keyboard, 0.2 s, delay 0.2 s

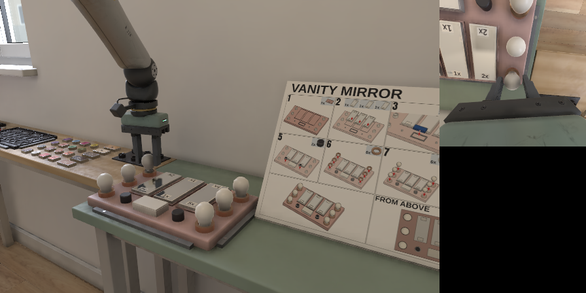R -187 278 780, 0 100 0, -93 0 37, 43. Base. Camera 1061, 0 30 95, 100 1 0

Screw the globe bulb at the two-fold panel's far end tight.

> x10
